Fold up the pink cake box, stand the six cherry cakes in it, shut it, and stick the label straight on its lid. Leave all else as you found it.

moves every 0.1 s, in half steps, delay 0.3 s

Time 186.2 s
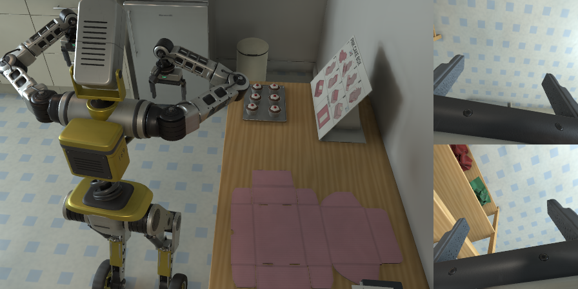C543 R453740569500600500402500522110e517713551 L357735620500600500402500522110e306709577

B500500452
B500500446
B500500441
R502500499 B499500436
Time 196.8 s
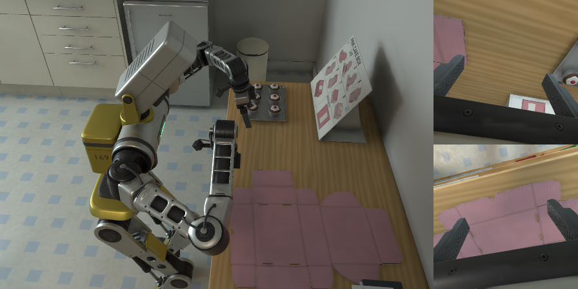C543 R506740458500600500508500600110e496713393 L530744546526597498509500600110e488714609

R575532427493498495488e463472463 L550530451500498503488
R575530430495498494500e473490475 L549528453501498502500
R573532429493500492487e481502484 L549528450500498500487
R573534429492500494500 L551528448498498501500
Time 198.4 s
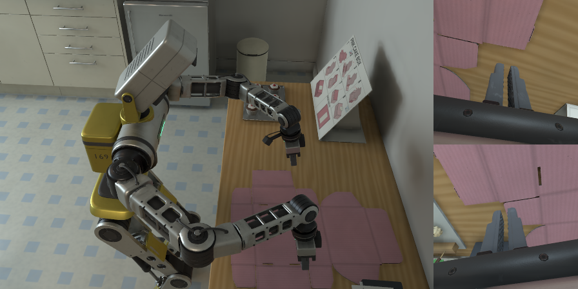C543 R565767400514597482505517598008e490712385 L571768506518598500502500600008e518723563

R510568496 L506566495
R501554502 L500552500
R500534503 L499532498
R500516503 L500514500
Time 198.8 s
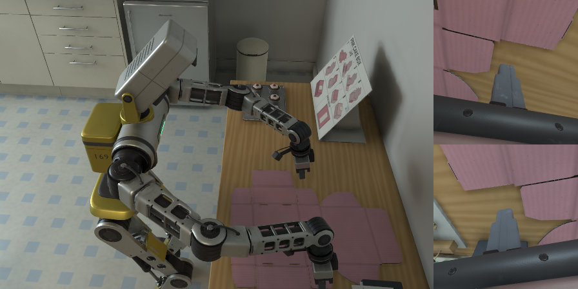C543 R576778390516596479505521598000e496718392 L577779499517599500501500600000e519727551

hold
hold
R486504515 L486504493
R474502528 L474502488e500498513
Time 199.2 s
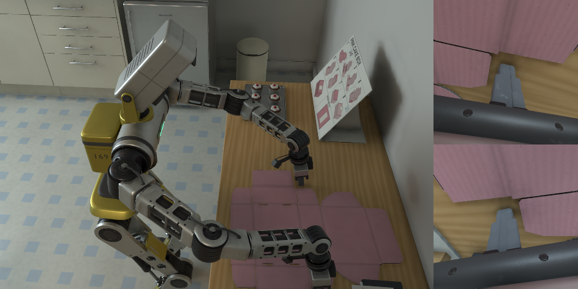C543 R576786390517596478505521598000e496721394 L577786499518598500501500600000e518730551

R473500545 L474500507
R479500552501502502500 L483500536500502500500
R484500561500504500500 L493500556500502500500
R487500564 L494500561500502500500
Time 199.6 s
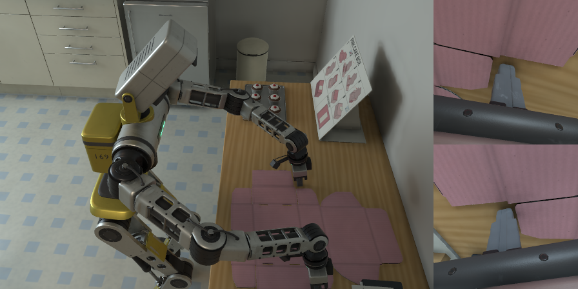C543 R573786393517596478505521598000e494721391 L575786498518598500501500600000e518730552

R485500563500502500500 L497500561500504500500
R485500563501502502500 L497500561
R487500561503504500500 L497500561501502502500
R487500561 L496500559501502502500
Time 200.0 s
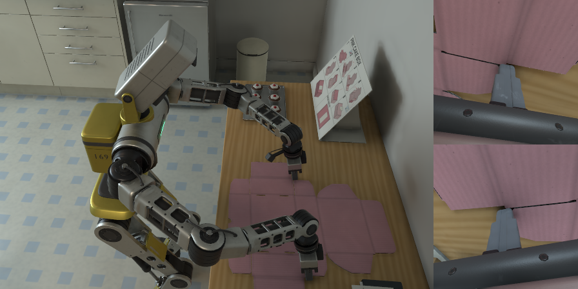C543 R569786405516596478507521597000e494721391 L573786508518598499503500600000e516731563

R487500561500502500500 L496500559500504500500
R487500561 L496500559
R483500560500502500500 L493500556500502500500e481494543
R478500551500504500500 L485500550e481488543
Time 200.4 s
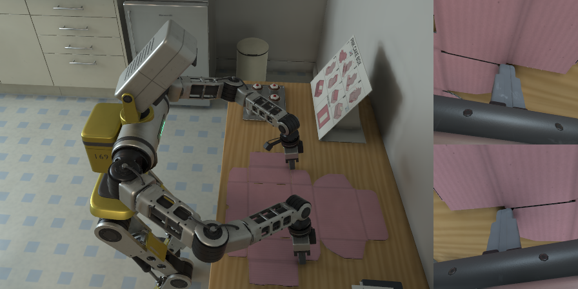C543 R566786419516596478509520598000e496721394 L572786521517598499505500600000e513731574

R465500536 L469500535e479496540
R453500519 L456500519e476502537
R456500507 L456500507
R463498500501500502500 L466498506
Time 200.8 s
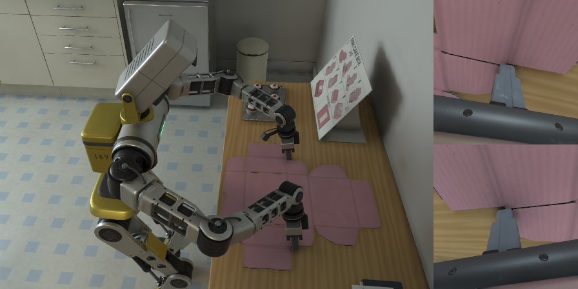C543 R562786432516596477511521597000e499721398 L570786533518598499507500600000e508730584

R468488485507500505500 L472486519501502504500
R467476468509500508500 L470474536502502509500
R449480457513500509500 L455478549501500510500
R431494454516498513500 L438494556500500513500
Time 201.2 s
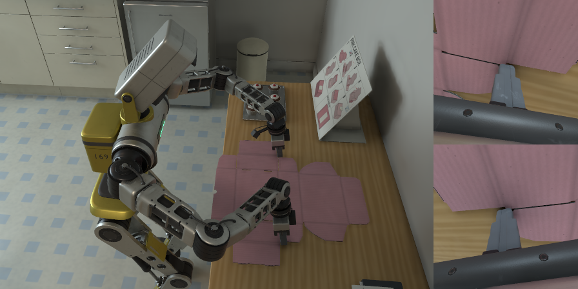C543 R553785434516596478511521597000e496721394 L561786536518598499507500600000e504730591

R421500452517498514500 L430500560500500516500
R423502450517498514500 L432500559500500516500
R433506447516498513500 L443504562502500514500
R449508444512500508500 L457508564501500510500
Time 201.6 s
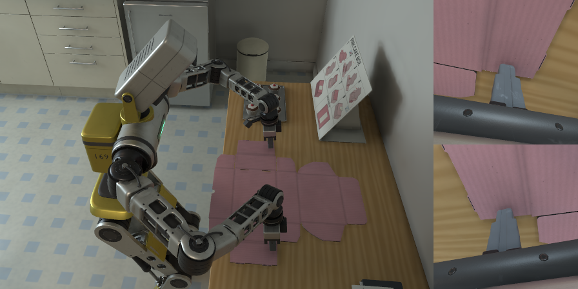C543 R542782426509599487509512599000e486719382 L551782547511599499508500600000e497728600

R471516457507500505500 L477518547
R490524477 L494522524
R499518490 L502518511501500502500
hold
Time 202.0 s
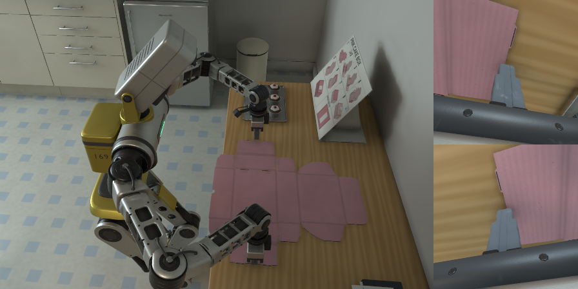C543 R527783414501600499508501600000e470719371 L539783560501600500508500600000e486725610

R500500500
hold
L500500497
R498502510 L494502487
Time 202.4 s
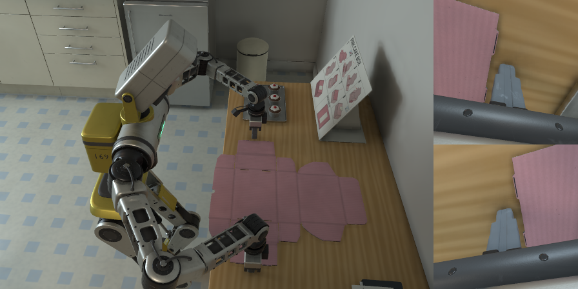C543 R526786411500600500507500600000e468720370 L538786564500600500508500600000e484725611

R494506518 L490506477
R497504518 L493504477
R500500516 L497500484
R500490513 L499490493
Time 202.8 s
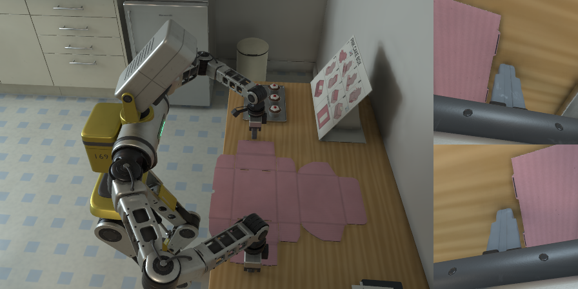C543 R526786412500600500508500600000e468720370 L538786563500600500508500600000e484726611

R499478511 L499478490
R500466513 L500466487e507484499
R502462517 L498462483
R503464521 L499464480
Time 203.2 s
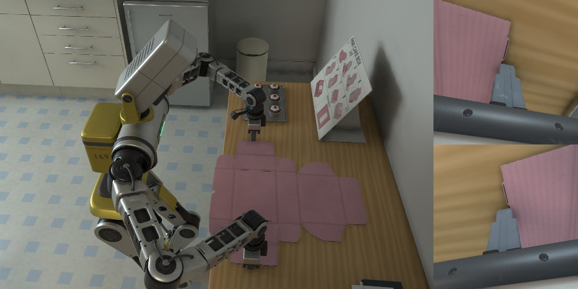C543 R525786414500600499508501600000e469720371 L537786560500600501507499600000e485726610

R503468521 L499468477
R503478519 L499478480
R502492511 L501492489497500500500
R498516486 L502516514
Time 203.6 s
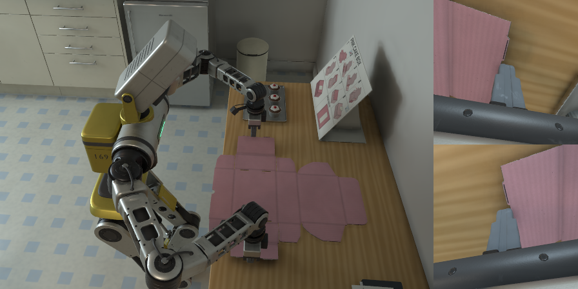C543 R526778416500600499508501600000e470718371 L536778558500600501507499600000e486723610

R498538464 L504538536
R498550473 L502550527
R499550493 L501550507
R501532507 L498532491
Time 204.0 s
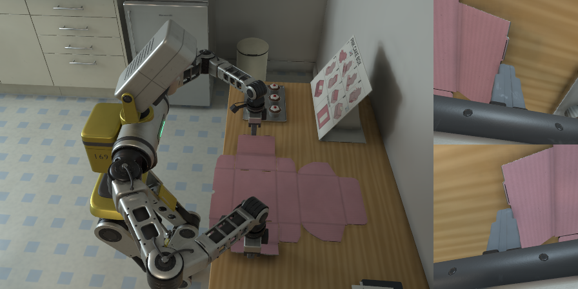C543 R526777416500600499508501600000e470717371 L537777558500600501507499600000e486723610

R500508513 L500508487
R501488510 L499488490
R501474507 L500476494
R500464513 L498464489
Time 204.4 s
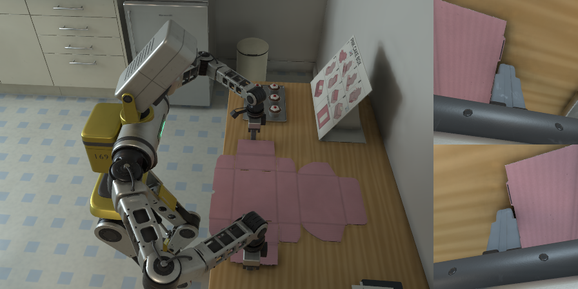C543 R525786413500600500508500600000e468720370 L537786561500600500507500600000e485726610

R501458520 L498456483
R502458527 L498458473
R502460533 L498462467
R503466540 L497466460
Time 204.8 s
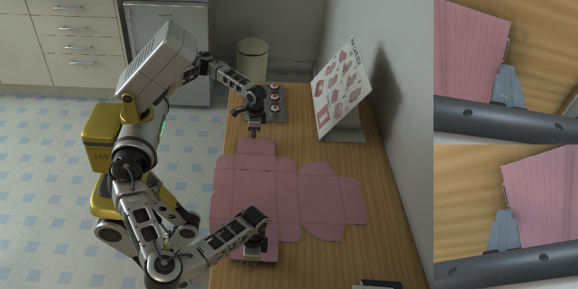C543 R525782415500600499508501600000e469719371 L537782559500600501507499600000e485725610

R504470544e530484516 L496470456
R503478550e531488518 L497478450
R505486554 L497486447
R505496554 L495494446e530498474
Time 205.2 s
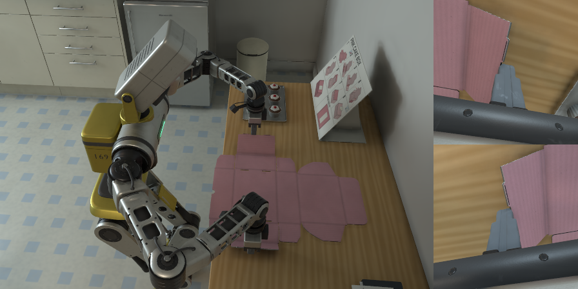C543 R526773420500600499508501600000e472717372 L536773554500600501507499600000e489723608

R503500553 L497500447
R503506550 L497506450
R503512543 L497510457
R501508526 L499508474
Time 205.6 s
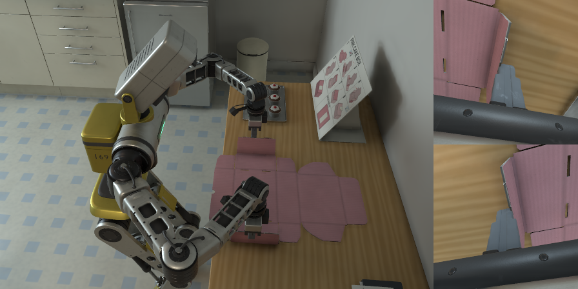C543 R527769431500600500508500600000e480715377 L535769543500600501507499600000e496723602

R500502500 L499502498
R496494456 L503494543
R493488416 L505488585
R484486402 L498488599
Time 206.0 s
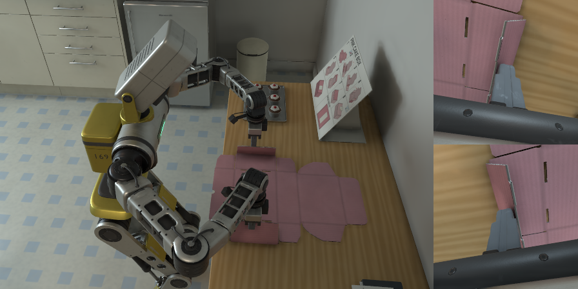C543 R527771440500600500508500600000e485716381 L535770534500600500507500600000e501725597

R471490411 L485490592
R444496448 L454494560
R419500486 L420500527
R403502507 L403504507
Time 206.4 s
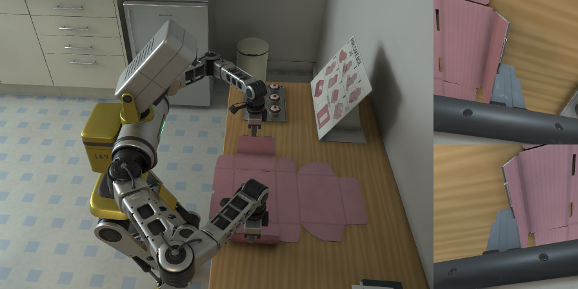C543 R526768425500600500508500600000e475715373 L535769549500600500507500600000e491722606

R405508519 L403510494
R434528536500500506500 L427528473500500506500
R466548553499500508500 L458546454499500508500
R491564566501500510500e568524526 L485564436501500510500e558532469
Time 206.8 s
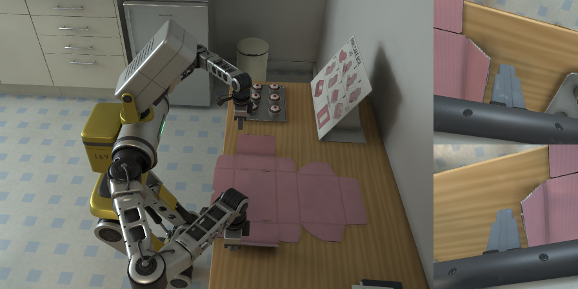C543 R509768419501600500507500600000e459714366 L520768558501600500507500600000e477719615

R504566568501500510500e575528535 L496566432501500510500e568542457
R507542542502500506500 L502540456501500507500
R502514514 L498514486
R498500501
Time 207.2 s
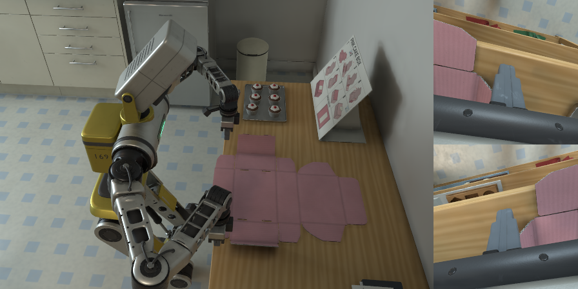C543 R500778430496600500507501600000e464718368 L509778548496600500507500600000e480723613

R500498500500500500500 L500500500
hold
R501502502 L502502499
R503514503 L502514493
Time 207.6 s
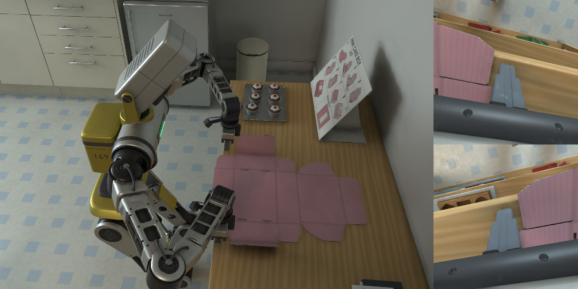C543 R500783435493600501507500600000e470721372 L509783543493600501507500600000e486727609

R505526506 L502526487
R506520516 L500520482
R503504521 L499504477
R502492517 L498492483
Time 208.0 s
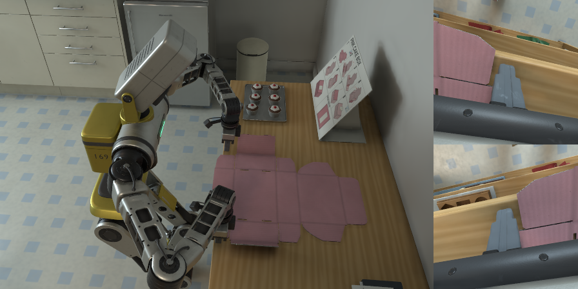C543 R501784436493600501507500600000e471721372 L509784542493600501507500600000e486728609

R501480510 L500480487
R500468513 L498468486
R502464517 L498464483
R500466518 L500464482
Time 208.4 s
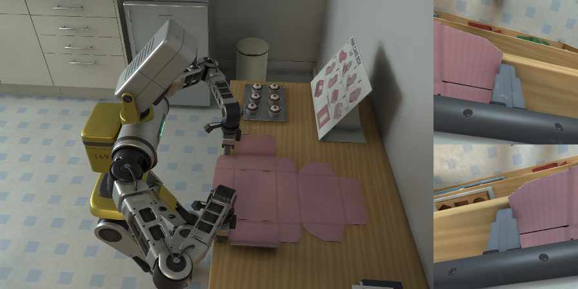C543 R502786438493600499508501600000e474723374 L509786539493600502507498600000e489730606

R501468520 L499470480
R502478517 L498480483
R501492510 L499492493
R498514486 L500512516
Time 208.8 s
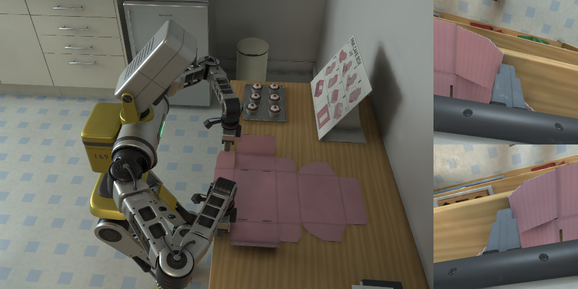C543 R502779440493600499508501600000e476720375 L509779537493600502507498600000e491728605

R497532463 L502532536
R496546471 L502546527
R500548494 L502548506
R502532509 L501532492
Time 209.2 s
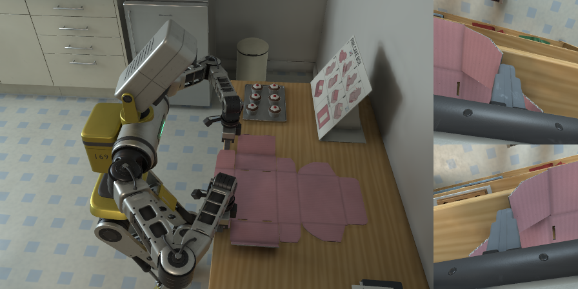C543 R502777440493600500508501600000e475720374 L509777537493600501507499600000e491727605

R502508514 L498508486
R499486511 L498486489
R501470507 L499470493
R500460513e512482505 L500458487
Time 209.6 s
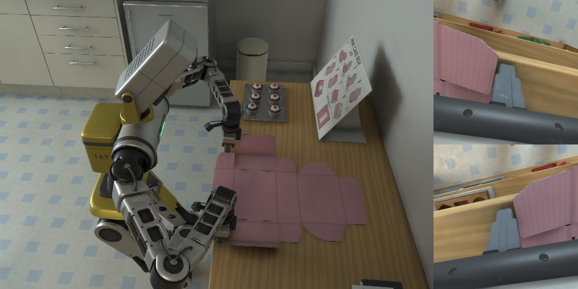C543 R502786437493600501507500600000e473723373 L509786540493600501507500600000e488730607

R501454523e523478512 L499454477
R503454534 L497454466e536484474
R504458544 L496458456e542488466
R504468557 L496470443
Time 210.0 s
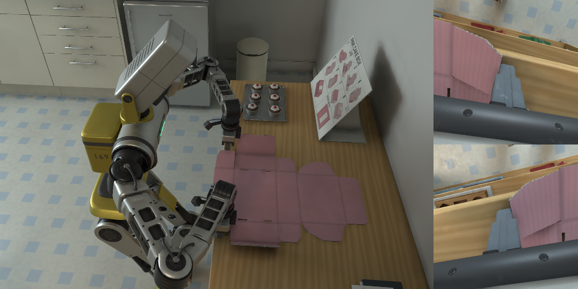C543 R502779440493600500507500600000e476720375 L509779537493600501507500600000e492728604

R505482564 L498482436497498500500
R509498553508506501500 L501496446493494501500
R511510541516512500500 L504508459486488502500
R513514534517514498500 L507514462483486502500
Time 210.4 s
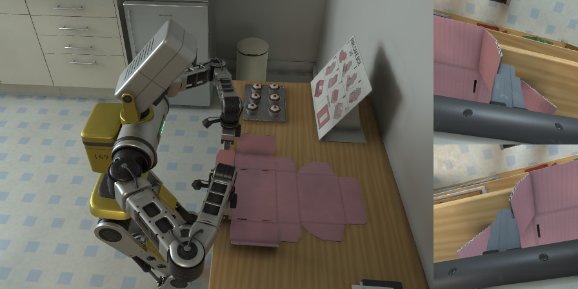C543 R502772449493600500507500600000e484718380 L508772528493600501507500600000e499727598

R512514532517514498500 L508516467483486502500
R508520528518514500500 L505520472481486503500
R503526521517514501500 L500526479481486503500
R500528518517514501500 L497528481483486504500
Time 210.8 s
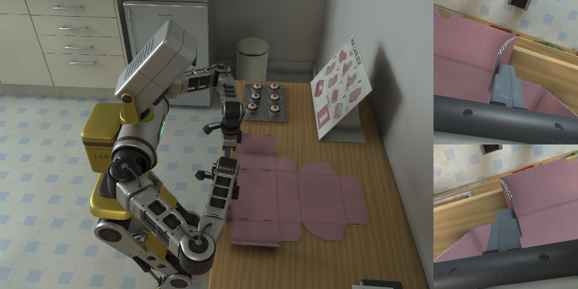C543 R505773459494599509514492599000e488721385 L509773518492599492500508600000e503730592

R500528521518512503500 L497528479483486504500
R501526528518512503500 L498526473483486504500
R500524534517514501500 L497524466484488503500
R496520532 L492520467491494502500
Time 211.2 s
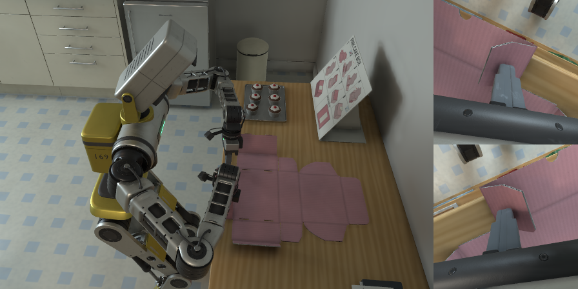C543 R506778465495597525526477594000e485727383 L509779512491597476487523597000e498736595

R494514524503502500500 L490514477496498501500
R496508514 L492506488
hold
hold
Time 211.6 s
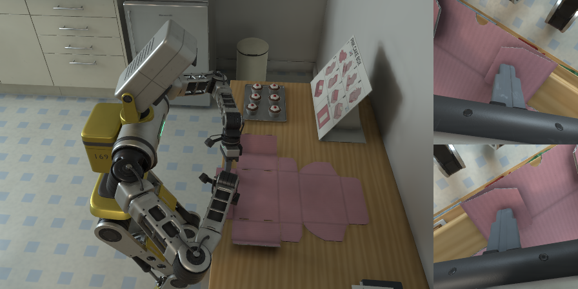C543 R506783471496594534533469589000e485730384 L508783506491594467480531593000e498739594

hold
hold
R497496500 L496498498
R498462489 L496464511
R499424474 L501424526
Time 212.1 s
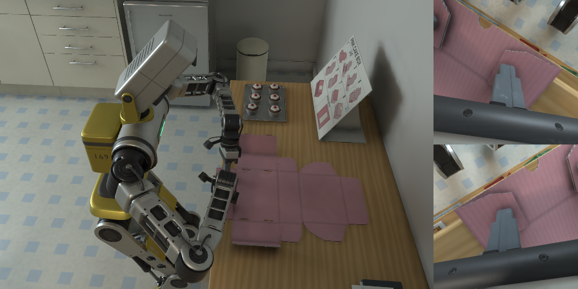C543 R505784473496594534533469589000e486731385 L508783504492594466480531593000e498740593

R497406469 L502406533
R504412468 L509412532502500499500e503448519
R541452465495498491500 L545452530506502492500
R579492460488496484500e505480503 L584492527510504484500
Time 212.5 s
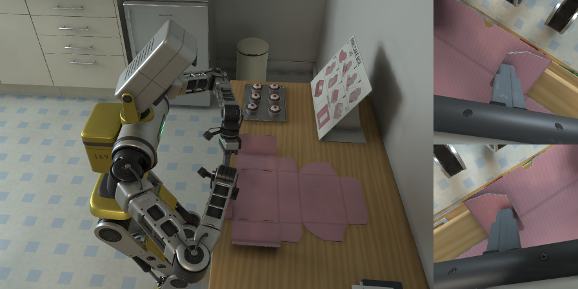C543 R505773469496594534533469589000e485727383 L508772508491594466480532593000e498736595

R598512460486494481500e511486506 L603512525511506480500
R599514462485494479500 L603514525512506477500
R598512460485496479500 L602514526513504475500
R599512462485496479500 L604512526513504475500
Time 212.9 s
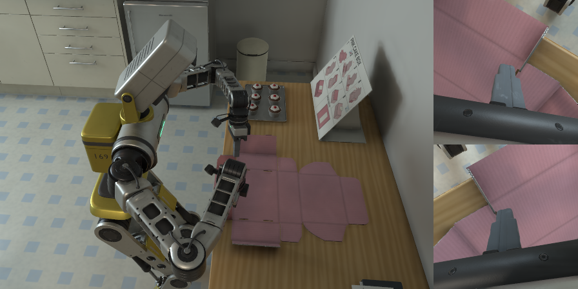C543 R516764461503596529529471591000e483720380 L520764514499596471484529594000e499728598

R599514462486496478500 L605512523512504477500
R599512462486496478500 L602512523512506477500
R598512460485496479500 L603512525512506477500
R599510462485494479500 L605510523510504475500e516492481
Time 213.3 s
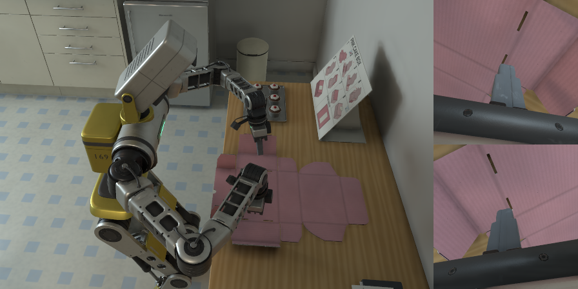C543 R538767452517597519521478595000e487719383 L543767520514597479492522597000e502728594

R599510462486494478500 L603510525512504474500
R598510460485496476500 L603510525513504475500
R599512462485496476500 L605510523512506477500
R599512465486496478500 L605512523510506475500
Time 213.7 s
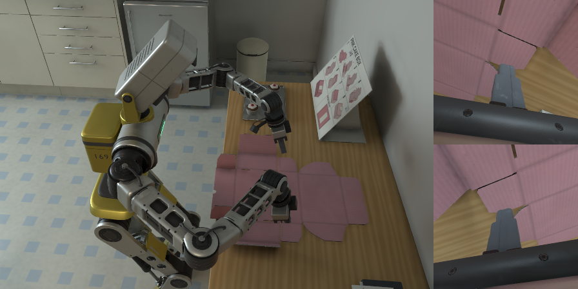C543 R560769444531595509515486598000e491719387 L565769525530594486499515599000e505727590

R593514464487496479500 L598514521510504475500
R584522469486496481500 L588522519510504478500
R563544478490496485500 L566542512508504485500
R539558490494498490500 L539560506505502490500e506518476
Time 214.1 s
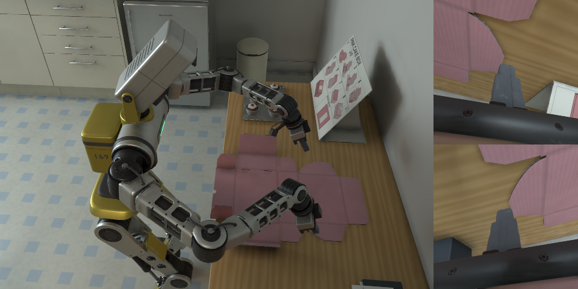C543 R581772435546589500510494599000e496720393 L588772530546589493505506600000e509727584

R517542496 L518542500502500493500
R506516500 L506514500
hold
hold
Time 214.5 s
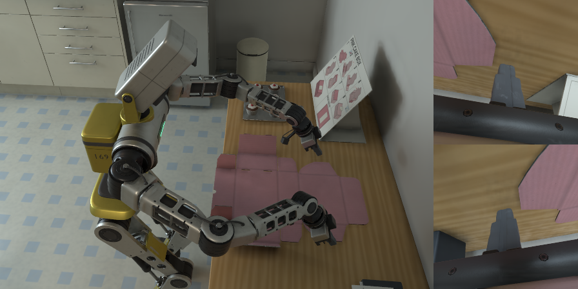C543 R593781431554584496508500600000e500725400 L600781533554584496507500600000e512730577

hold
hold
R505514506 L505516496
R509528513 L508528491
R507522520 L506522482
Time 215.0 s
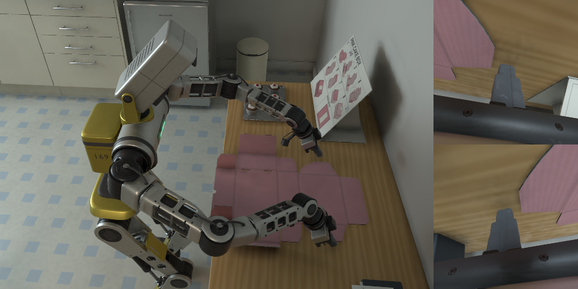C543 R593782431554584496508500600000e500726401 L601782532554584496507500600000e512731576

R504504523 L502504477
R502492517 L498492483
R502482511 L501480492
R502470511502498499500 L500468487
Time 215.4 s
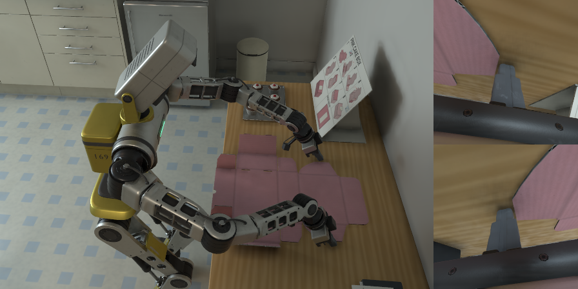C543 R594785434554584495508500600000e501727404 L602785530555584496507500600000e513733573

R500464516 L500464484
R501464520 L499466480
R503468521 L496470477
R500478521 L497476479
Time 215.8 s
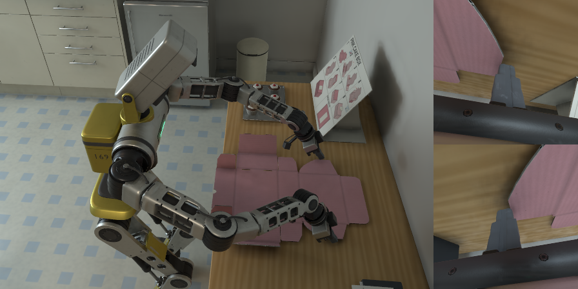C543 R595781435554584494508501600000e502726404 L602781529555584497506499600000e513731573

R499488511
R500506487 L500508513
R498524467 L502526533
R499542474 L501542526
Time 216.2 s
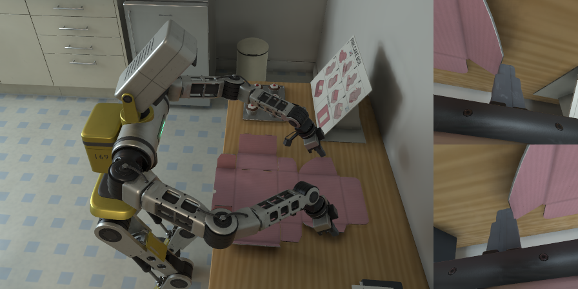C543 R595776437554584495508501600000e503723405 L602776527555584497506499600000e514729572

R499548493 L501546507
R501532510 L499532490
R502508514 L498508486
R501486510 L499488490
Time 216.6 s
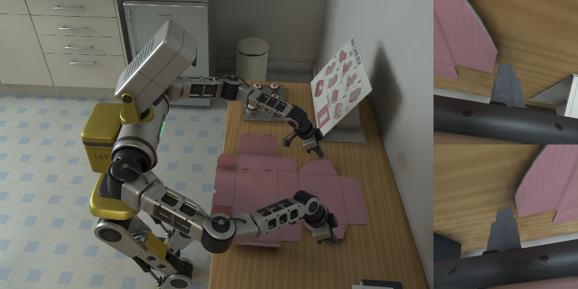C543 R594782433554584496507500600000e501725403 L602782531554584496507500600000e513731574

R500472506 L499474493e506482500
R500462513 L500462487
R503458521 L499456480
R503456534 L497456466
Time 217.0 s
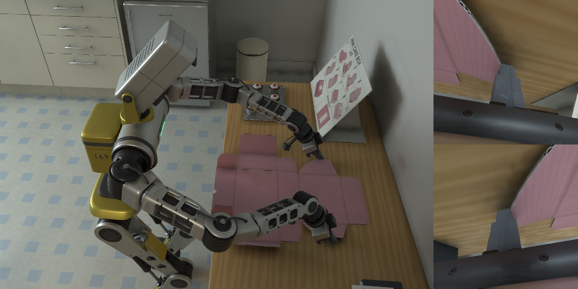C543 R595782435554584496507500600000e502726404 L602782529554584496507500600000e513731573

R502460546 L496460453
R503470558 L497470442
R504482563503500500500 L496480437
R503494556510500499500 L495494446490500501500
